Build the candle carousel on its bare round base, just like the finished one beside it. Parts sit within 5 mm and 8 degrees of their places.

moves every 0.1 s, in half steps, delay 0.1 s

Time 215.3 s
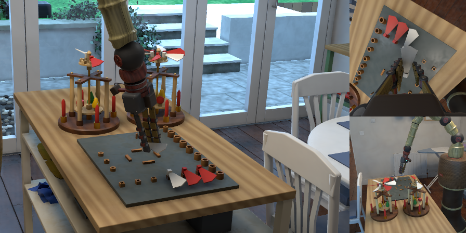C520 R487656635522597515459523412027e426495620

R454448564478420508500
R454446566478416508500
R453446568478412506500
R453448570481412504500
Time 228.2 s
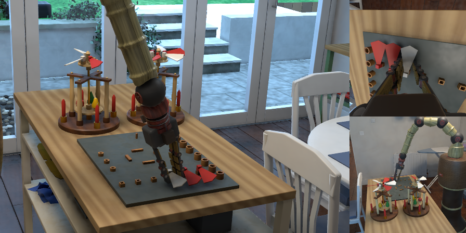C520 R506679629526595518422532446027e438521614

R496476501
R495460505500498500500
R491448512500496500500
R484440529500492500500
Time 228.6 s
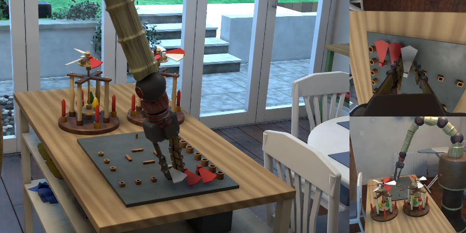C520 R506675629526595518423531445027e437518614

R474432554499488504500
R465426579498482508500
R461422600498478512500
R457424609497474514500
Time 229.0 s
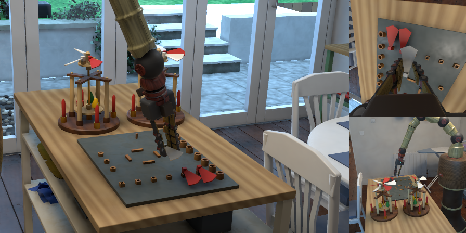C520 R501661641521596519427529438027e433506620

R456426613497472514500
R455428615498472512500
R455430617498472508500
R453434617499472504500
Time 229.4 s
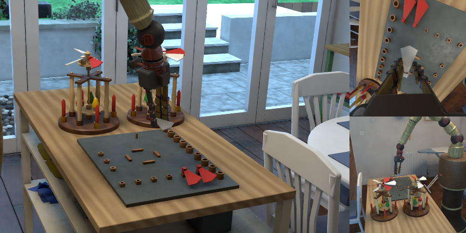C520 R492647664510598519438521424027e426495632

R453434619502470500500
R450436620503470496500
R450438620503470495500
R447440618503472495500
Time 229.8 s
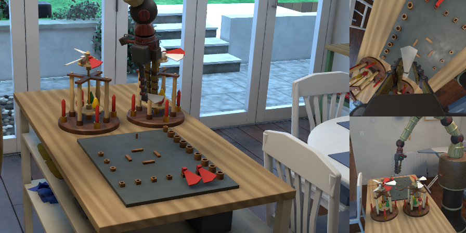C520 R482634688507598521455522413027e416487643

R447442618506472493500
R445444617506470493500
R443446617508470491500
R439446616508470491500
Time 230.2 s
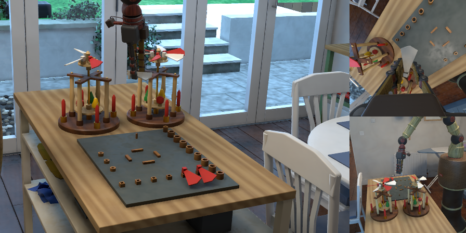C520 R471623712507597524475525407027e405482652

R433450613508470491500
R428454610508470491500
R423460606508470493500
R418470597507472495500
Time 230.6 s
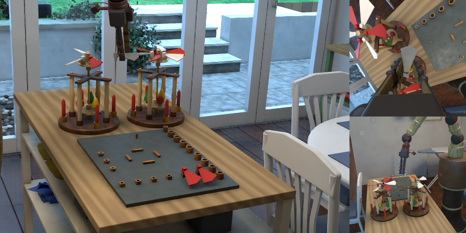C520 R456614735508595530496531405027e395478659

R418486579505474495500
R432506553505482497500
R454524523504490499500
R479530504
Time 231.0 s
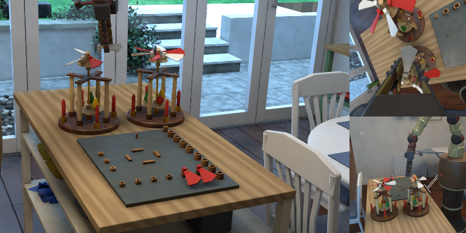C520 R441613750506594534512533406027e387477665

R495518497502498500500
hold
hold
R497496495
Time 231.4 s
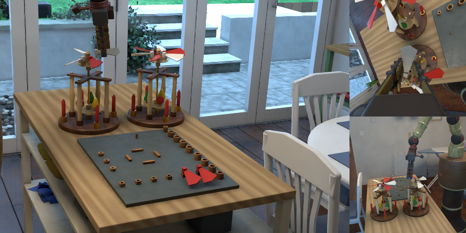C520 R439617750505594535513534407027e387479667

hold
R495500493
R493504492
R493506492
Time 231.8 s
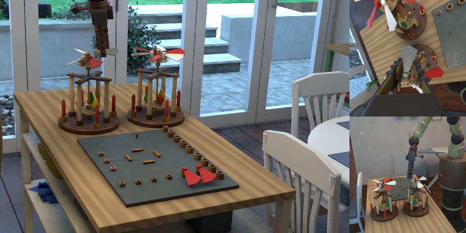C520 R439617750505594535513534407027e387479667

R495506495
R497506495
R499508496
hold
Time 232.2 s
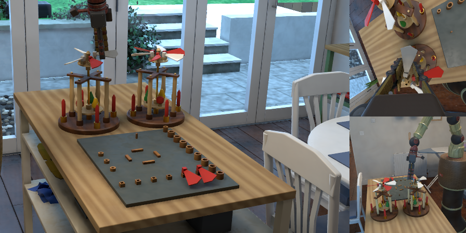C520 R438619749505594535513534407027e387479667

hold
hold
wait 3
R499498494
hold
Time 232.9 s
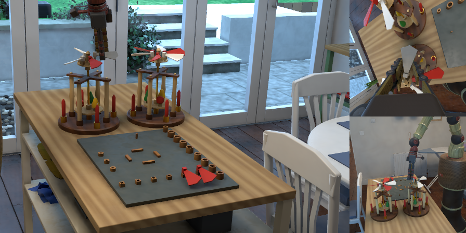C520 R438619749505594535513534407027e388480667

R499496494
hold
hold
R500480498
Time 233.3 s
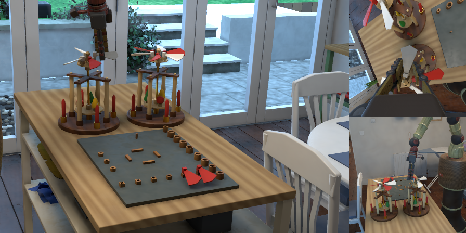C520 R438620749505594535513534407027e388480667

R500462498
R500452498499502496500
R498464498496506491500
R498494500
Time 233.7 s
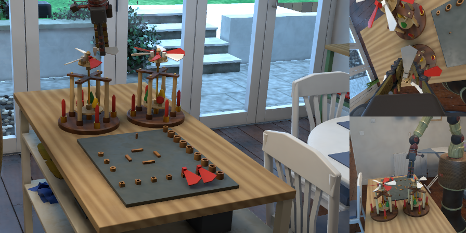C520 R438614749506594534513533407027e385477665

R498524500499504496500
R500530498
R502510498500500498500
hold
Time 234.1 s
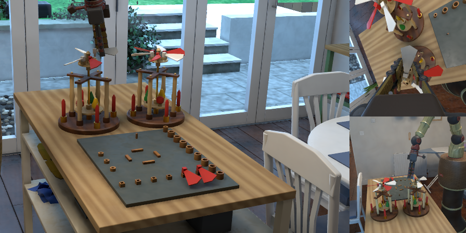C520 R438617749511594533512531406027e385478667

R497494493
hold
R499500496
R501504496
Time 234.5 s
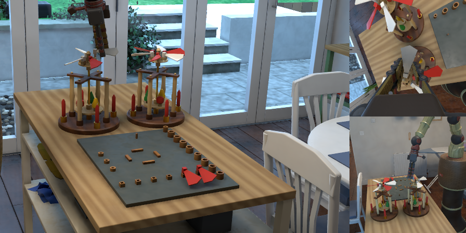C520 R438617749511594533512531406027e385477667

R501508494
R501508494
R499506496
R498506498
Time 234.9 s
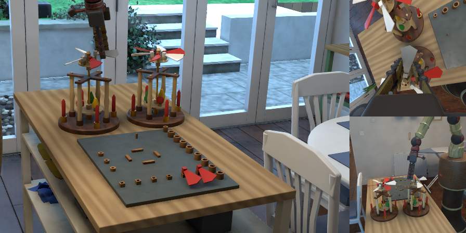C520 R438618749511594533512531406027e385478667

R498504498
hold
hold
hold
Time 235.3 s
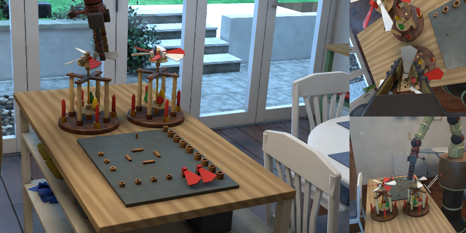C520 R438620749511594533512531406026e386479668

R499496496
R499500496
R498508498
R498512498500500500510
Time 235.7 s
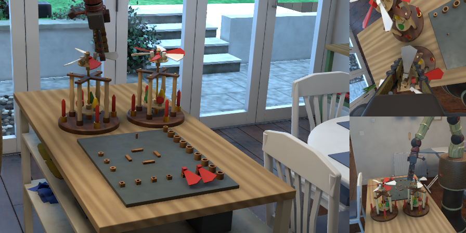C520 R438620749511594533512531406026e386479668

hold
R500500498
hold
hold
hold
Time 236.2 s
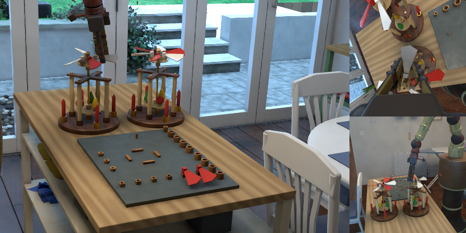C520 R438622749511594533512531406026e386480669

hold
hold
hold
hold
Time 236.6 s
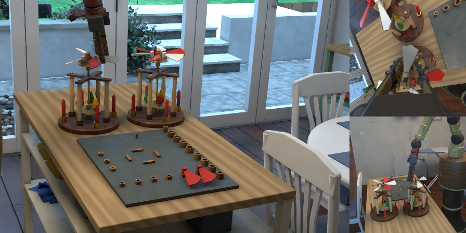C520 R438622749511594533512531406034e387480669

hold
hold
hold
R496472489
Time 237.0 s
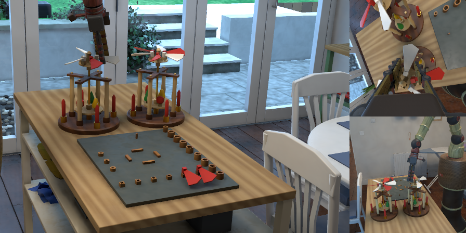C520 R438622749511594533512531406037e387480669

R497450477
R507434458502506500500
R519442437499512504500
R540462418499518504500
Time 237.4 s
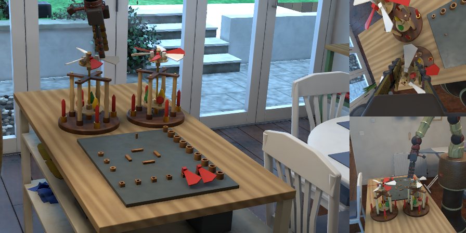C520 R438615745512594533511532406037e384475664

R555488405499522506500
R560510398499524506500
R562520399499524504500
R562526401499526504500
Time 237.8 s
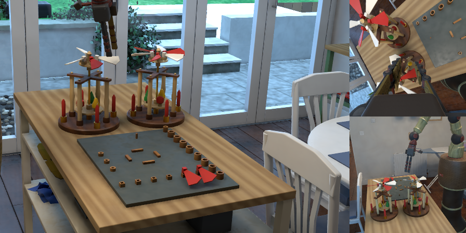C520 R449611728513594531496532405037e386472654

R559528402499526504500
R559534402499524504500
R559538402500524502500
R561540403500526502500
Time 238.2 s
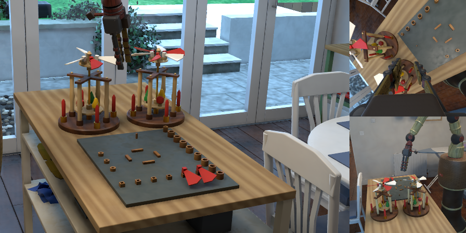C520 R461617709515595529479531407037e394474648

R561542404500526502500
R560544406500524502500
R558544408500524502500
R556548408500524502500
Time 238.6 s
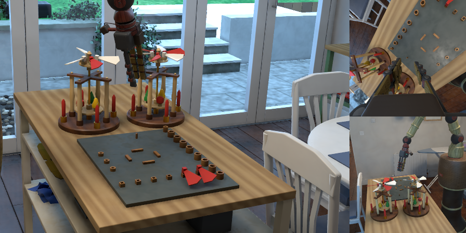C520 R475626690518595526463531413037e403479642

R558548410500524500500
R558550410500524500500
R558550410502524500500
R557552412502524500500
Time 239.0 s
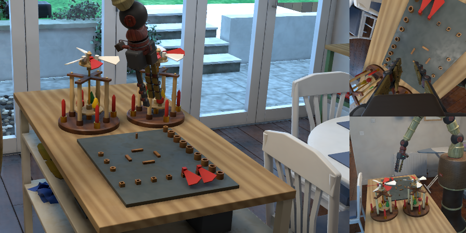C520 R487637672520595524448531420037e414486635

R555556413502524502500
R555558415500522500500
R554560417500522500500
R552562419500522500500
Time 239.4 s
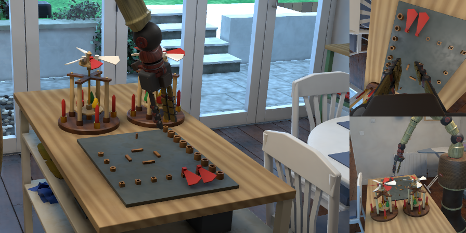C520 R500648654522595522435531430037e425497627

R551564421502522500500
R546568428502520498500
R540570437500518498500
R526562456500512498500
